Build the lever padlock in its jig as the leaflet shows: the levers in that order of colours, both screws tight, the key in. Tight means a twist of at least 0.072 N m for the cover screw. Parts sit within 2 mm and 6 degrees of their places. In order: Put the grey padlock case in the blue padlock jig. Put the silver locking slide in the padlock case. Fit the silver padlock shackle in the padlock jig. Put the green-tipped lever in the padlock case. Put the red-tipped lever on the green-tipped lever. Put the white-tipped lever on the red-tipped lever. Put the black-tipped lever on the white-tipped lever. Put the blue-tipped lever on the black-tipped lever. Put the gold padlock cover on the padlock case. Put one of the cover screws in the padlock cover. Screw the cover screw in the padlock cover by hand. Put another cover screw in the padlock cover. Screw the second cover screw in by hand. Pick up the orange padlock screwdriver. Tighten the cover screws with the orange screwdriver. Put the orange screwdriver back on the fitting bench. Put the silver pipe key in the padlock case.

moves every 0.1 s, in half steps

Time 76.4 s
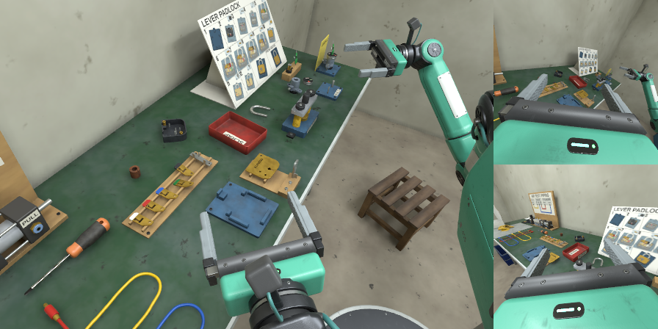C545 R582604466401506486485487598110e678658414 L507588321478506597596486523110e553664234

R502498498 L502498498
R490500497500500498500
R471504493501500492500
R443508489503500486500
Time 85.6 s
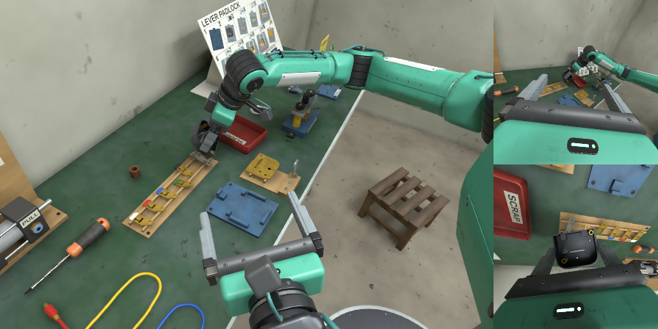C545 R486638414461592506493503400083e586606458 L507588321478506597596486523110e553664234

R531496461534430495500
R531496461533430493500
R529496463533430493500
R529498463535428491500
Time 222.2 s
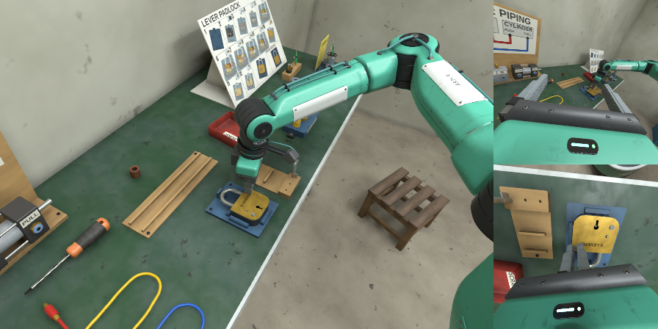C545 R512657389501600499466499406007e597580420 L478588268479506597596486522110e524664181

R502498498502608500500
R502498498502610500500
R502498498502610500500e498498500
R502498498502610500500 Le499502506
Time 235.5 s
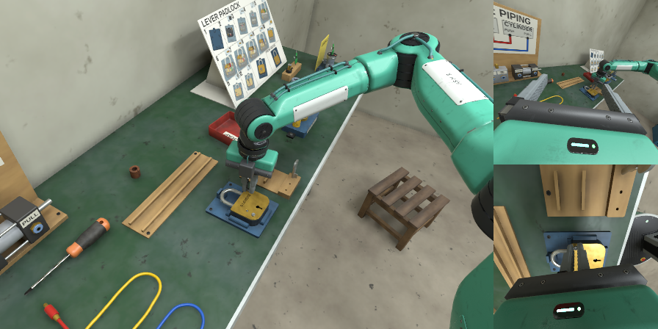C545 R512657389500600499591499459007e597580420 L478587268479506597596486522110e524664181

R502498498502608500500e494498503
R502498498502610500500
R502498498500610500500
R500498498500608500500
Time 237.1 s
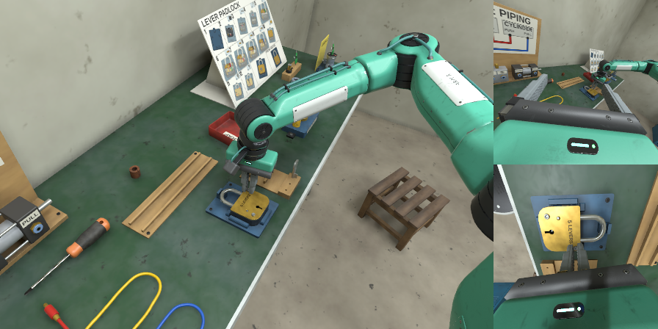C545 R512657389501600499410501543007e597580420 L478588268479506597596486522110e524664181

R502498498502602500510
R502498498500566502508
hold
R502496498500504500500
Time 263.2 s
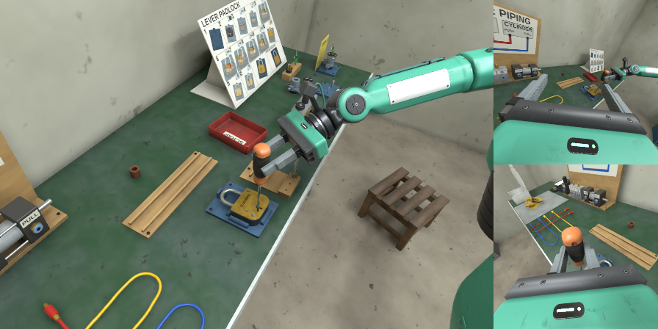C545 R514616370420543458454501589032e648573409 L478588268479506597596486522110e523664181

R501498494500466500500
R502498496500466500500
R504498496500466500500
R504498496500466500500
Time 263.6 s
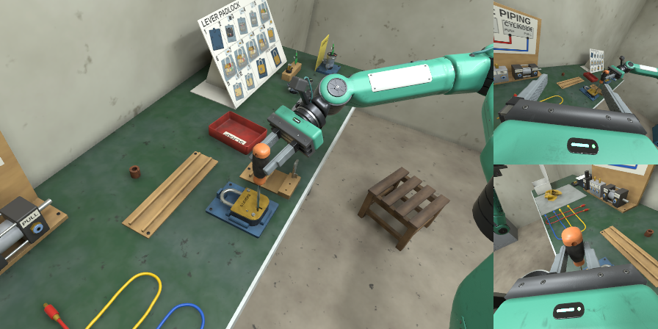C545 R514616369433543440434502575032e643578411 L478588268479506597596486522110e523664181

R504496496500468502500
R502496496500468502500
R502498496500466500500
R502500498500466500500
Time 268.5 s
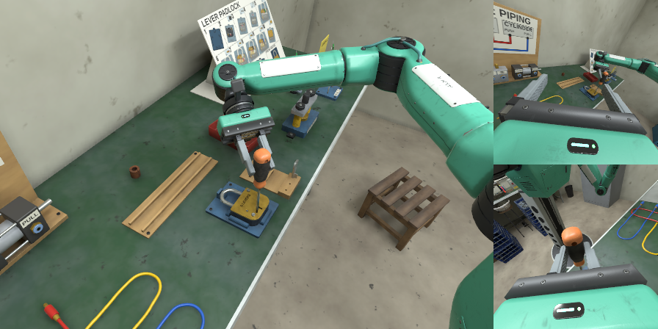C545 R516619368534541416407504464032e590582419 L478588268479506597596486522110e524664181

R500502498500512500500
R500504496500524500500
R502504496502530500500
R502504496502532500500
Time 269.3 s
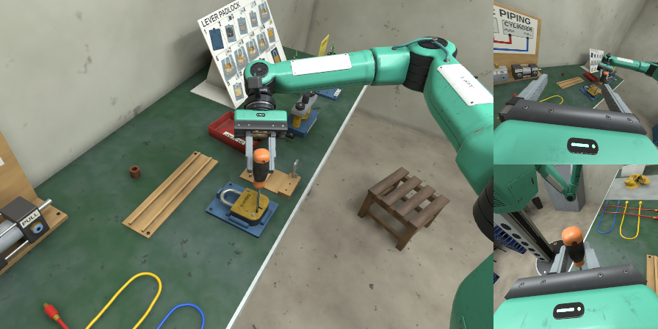C545 R515619368499541409400503502032e607582420 L478588268479506597596486522110e524664181

R502506496502530498500
R502506498502530498500
R502504498500532496500
R502506498500532496500
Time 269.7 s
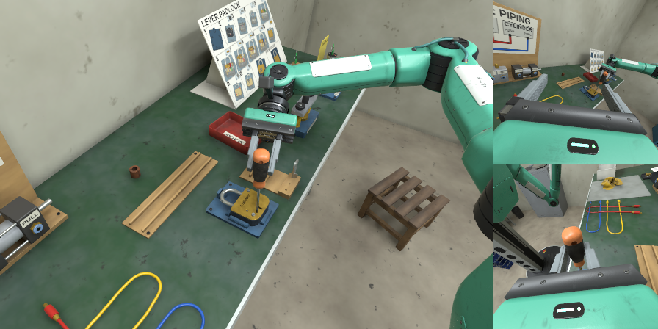C545 R515619368478541411403502525032e617581419 L478588268479506597596486522110e524664181

R502506496500532496500
R504504496502528496500
R504504496502518496500
hold
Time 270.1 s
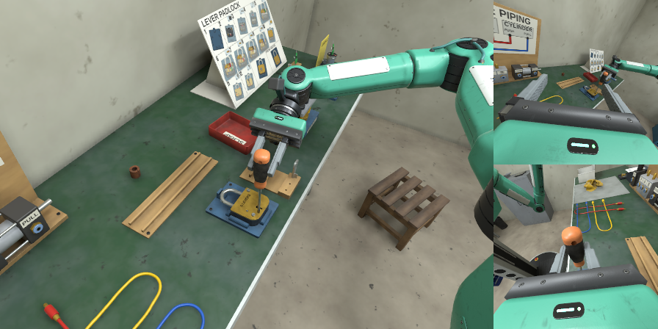C545 R515619368464541416409503540032e626580417 L478588268479506597596486522110e524664181

hold
R502504498500500498500
hold
hold
R502504496500512498500
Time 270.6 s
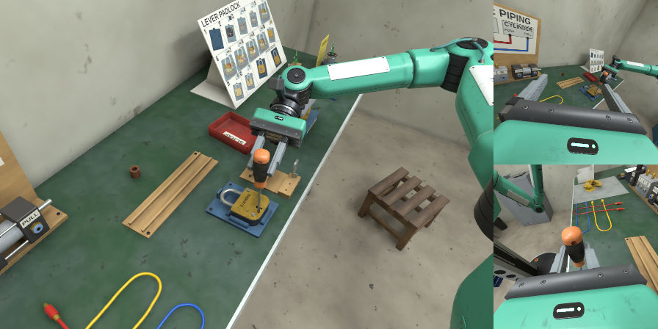C545 R515619368464541416409503541032e626579417 L478588268479506597596486522110e524664181

R502504496500526498500
R502504496500534498500
R502504498500534498500
R502504496500534496500e541500488
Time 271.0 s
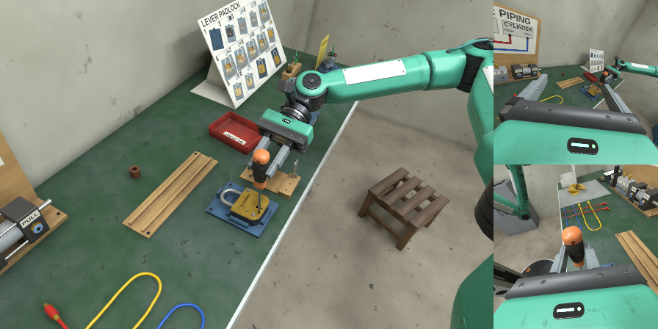C545 R514619368447541426419503559032e635578414 L478587268479506597596486522110e524664181

R502504498500534496500
R502504498500532496500
R502504498500530498500
R502504496500520498500
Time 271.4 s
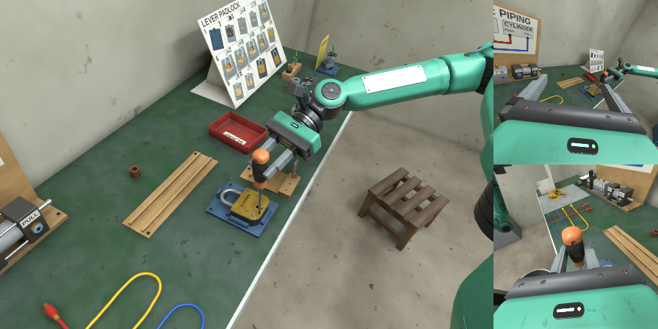C545 R514619369431541440435502576032e643577411 L478588268479506597596486522110e524664181

hold
hold
R502504496498500496500
hold
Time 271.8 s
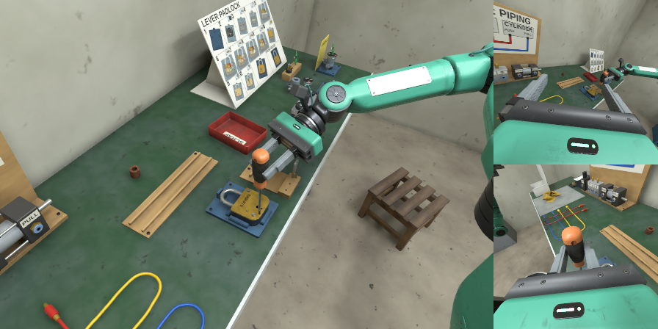C545 R514619369429541443438503579032e643577411 L478588268479506597596486522110e524664181

R503504494
hold
hold
R502504496498512498500
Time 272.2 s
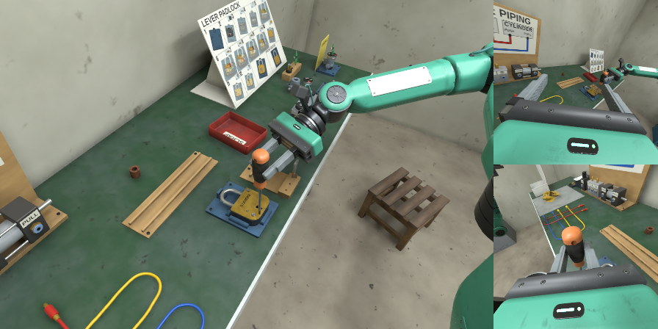C545 R514619369429542443438502579032e644577411 L478588268479506597596486522110e524664181

R502504496498526498500
R502504498498534496500
R502504498498532496500
R502504498498526498500
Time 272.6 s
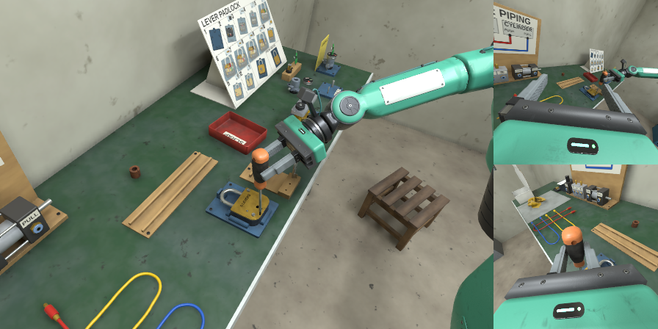C545 R514620369419542459456503590032e646571409 L478588268479506597596486522110e524664181

R502504496498516498500
R502504496498512498500
R504504498498512498500
R504502500498512498500
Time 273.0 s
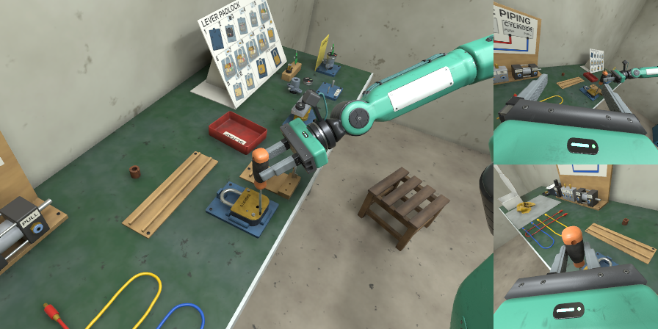C545 R514620370414541468466502594032e644562409 L478588268479506597596486522110e524664181

R504502496498510496500
R501502494498510496500e454420498
R501502494498514498500
R501500494500516500500
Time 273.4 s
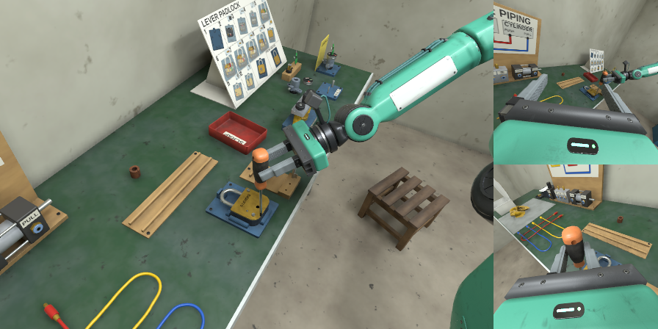C545 R514620370412541475475504597032e636546408 L478588268478506597596486522110e524664181

R501502494500516498500
R502502496500510498500
R502500498
hold
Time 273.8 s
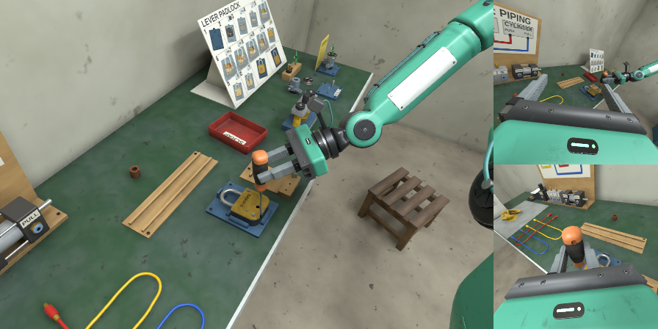C545 R514620369411542482482504598032e630539407 L478588268478506597596486522110e524664181

hold
hold
hold
R502496498500492500500
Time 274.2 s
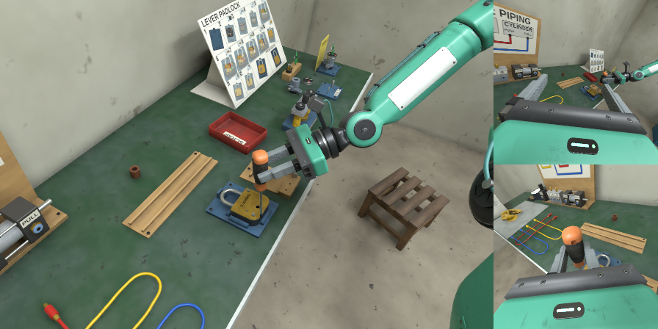C545 R514620369411542482481504598032e630539407 L478588268479506597596486522110e524664181

R502496498500484500500
R502494498
R502492498
R502486498
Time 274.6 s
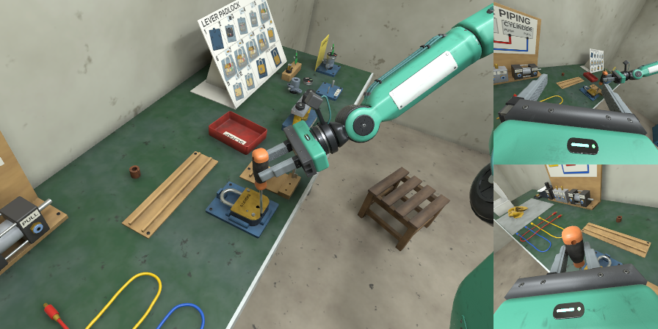C545 R514619369412542476475504597032e635544408 L478588269479506597596486522110e524664181

R502482496
R504486498
hold
hold
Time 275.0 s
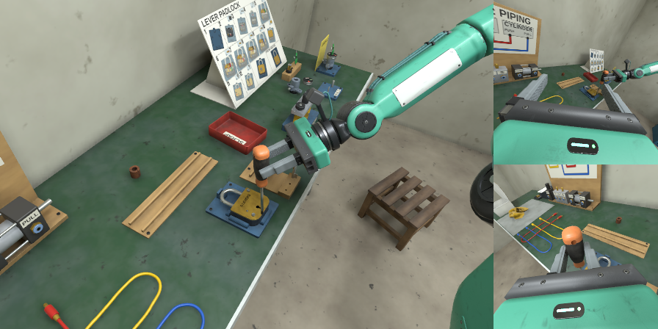C545 R514617369412542476475504597032e636543407 L478588268479506597596486522110e524664181

hold
hold
R502492498
R502490498500498500500
R502490498500494500500
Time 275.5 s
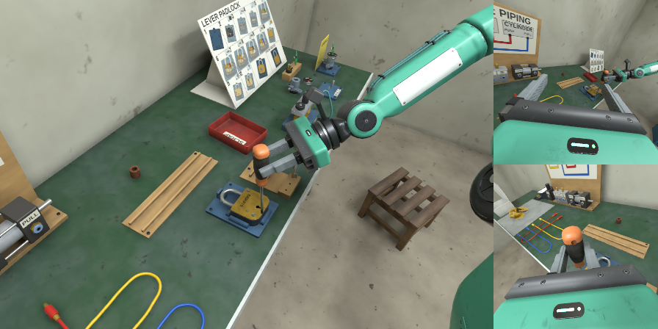C545 R514617369413542476475504597032e637543406 L478588268479506597596486522110e524664181

R502496498500490502500
R502498500500488500500
R502498500500488500500
R502498498500488500500
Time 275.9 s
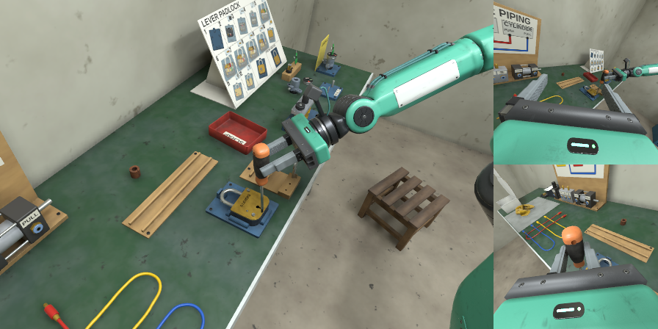C545 R514616369415542469467504594032e645558408 L478588269479506597596486522110e524664181

R502498496500482500500
R501498494500476500500
R501496494500472500500
R501496494500470500500
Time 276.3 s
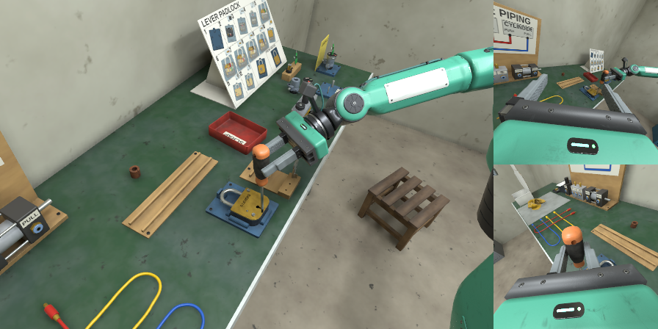C545 R514617369421542455453504588032e647573409 L478588268479506597596486522110e524664181

R502496496500468500500
R504498496500468502500
R504498496500468502500
R504496498500466500500
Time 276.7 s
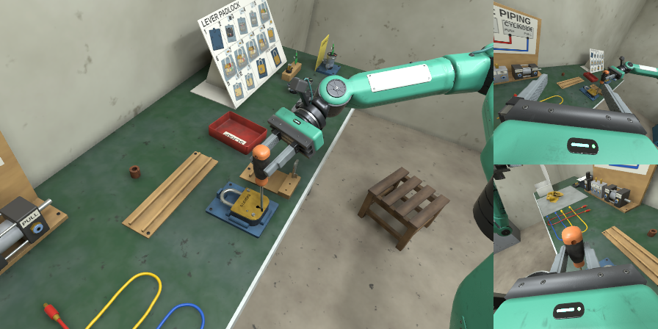C545 R514616368433542438434504575032e643578411 L478588268479506597596486522110e524664181

R504496498500466500500
R502496498500468500500
R504498496500468500500
R504498496500466500500
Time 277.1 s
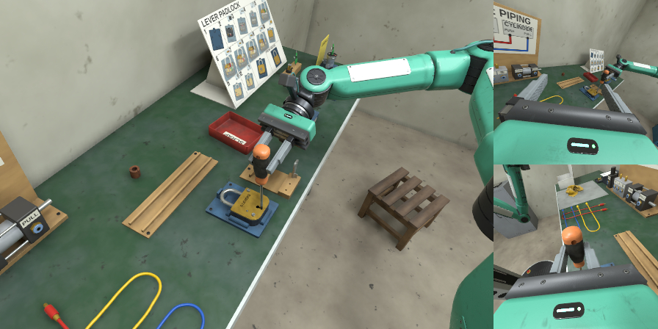C545 R515616368450542424418504556032e634579414 L478588268478506597596486522110e524664181

R504498498500466500500
R502498498500466500500
R502498498500468500500
R504498498500468500500
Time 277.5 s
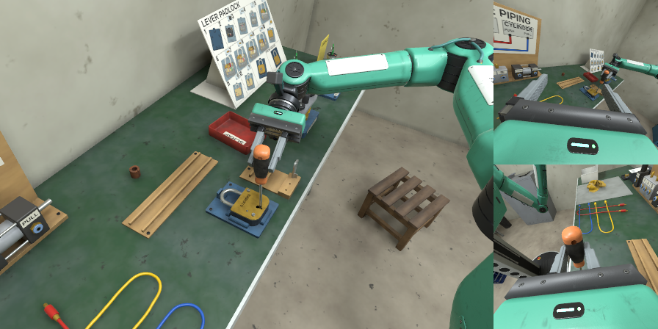C545 R515616368470541414406504535032e624580417 L478588268478506597596486522110e524664181

R506498497500468500500
R504498496500466500500
R504498498500466500500
R502496498500466500500
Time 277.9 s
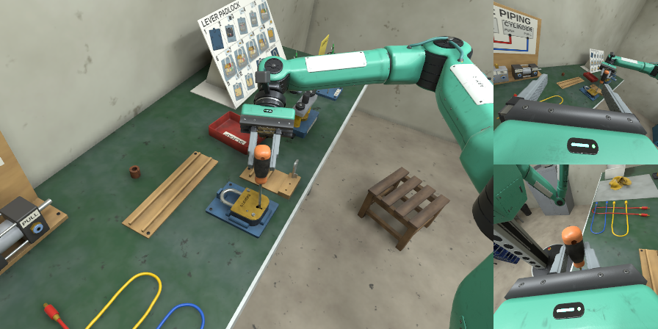C545 R516616368491541409401504511032e613581419 L478588268478506597596486522110e524664181

R504496498500468500500
R504498498502468500500
R504498498502466500500
R504498498500466500500
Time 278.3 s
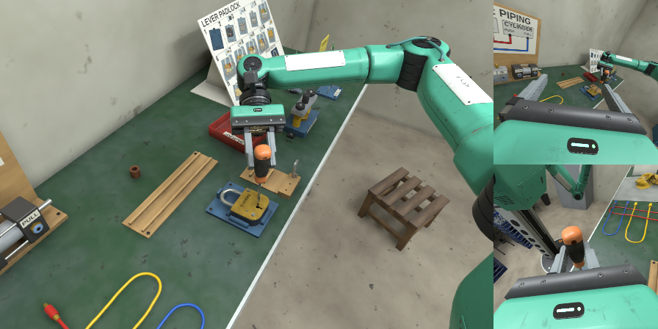C545 R516616368513542410401504487032e602582420 L478588268478506597596486522110e524664181

R504498498500472500500
R502498498500484500500
R502496498
hold
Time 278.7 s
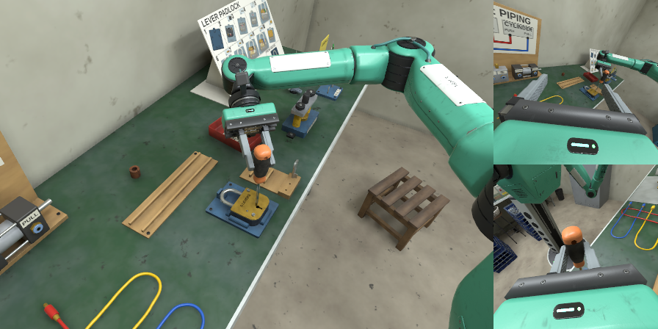C545 R516616368525542413403504474032e595582419 L478588268479506597596486522110e524664181

hold
hold
hold
hold
R502502500498500498500
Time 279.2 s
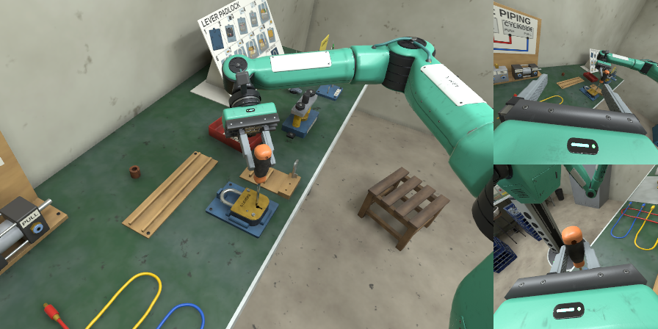C545 R516616368525542412403504474032e595582419 L478588268479506597596486522110e524664181

R502504500498500496500
R502504500497500494500
R502502500
hold
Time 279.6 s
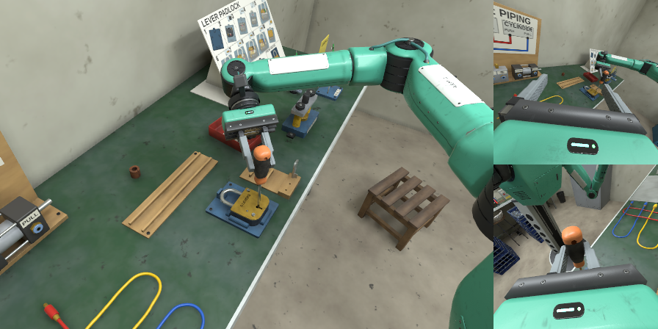C545 R516618369526539412404506474032e595583419 L478588268479506597596486522110e524664181

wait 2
R502500496
R502502498
R502506498
R502506498
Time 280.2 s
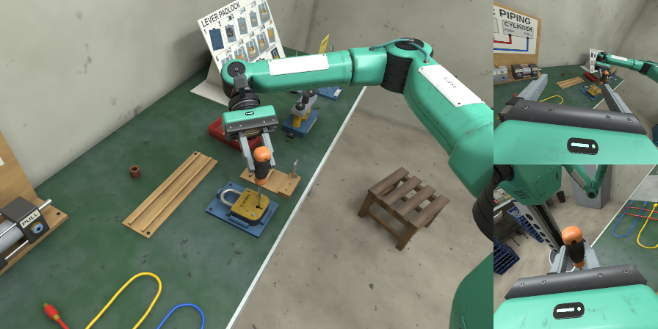C545 R516619369526539412404506474032e595583419 L478588268479506597596486522110e524664181

R502506496
R502506498
R502506498
R502498498
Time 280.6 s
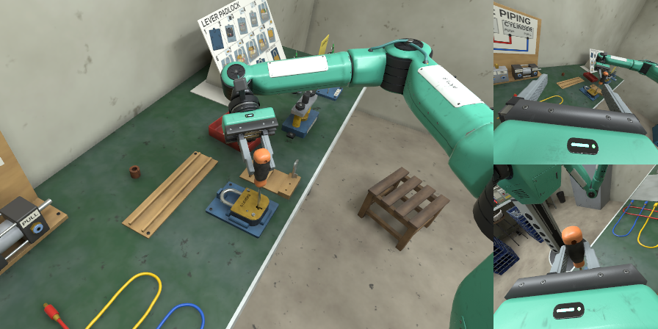C545 R516620369526539412404506474032e594583419 L478587268479506597596486522110e524664181

hold
hold
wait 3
R502500498
R502502498500502500500
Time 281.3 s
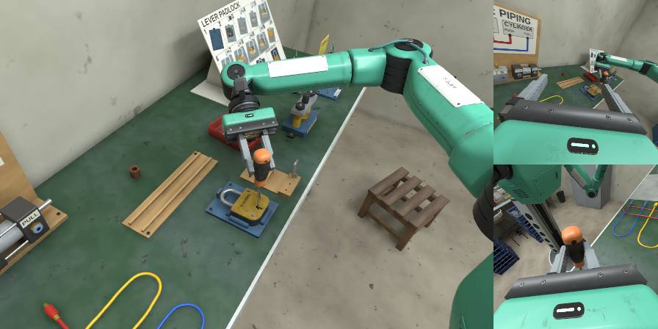C545 R516620369526539412404506474032e595583419 L478588268479506597596486522110e524664181

R502502498500512500500
R500504496500524500500
R502504498500530500500
R502504498502532498500
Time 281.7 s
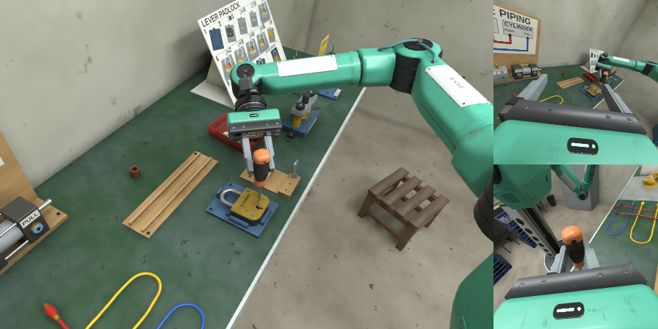C545 R516620369513539409401505488032e601583420 L478588268479506597596486522110e524664181

R502504498502532498500
R502504496502532496500
R502504498500532498500
R502504498500532496500
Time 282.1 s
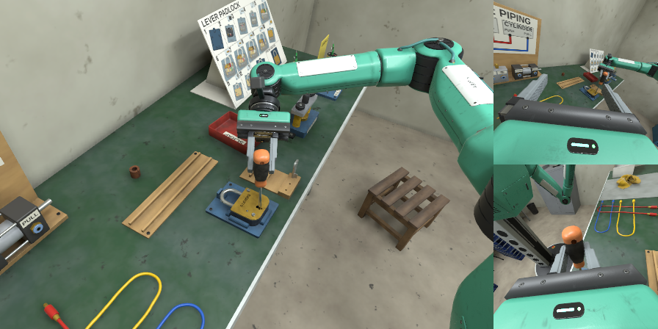C545 R515620369492539408401505510032e612582419 L478588268479506597596486522110e524664181

R502504498500532496500
R502504496500530498500
R502504496500530498500
R502504498500532498500
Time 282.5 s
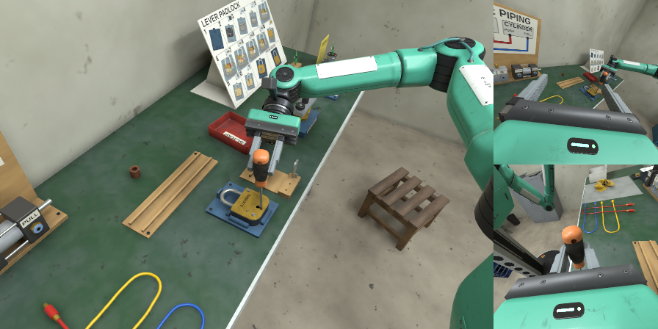C545 R515620369472539412405505532032e622580418 L478588268479506597596486522110e524664181

R502504498500532496500
R502504498500530498500
R502504498500518496500
hold
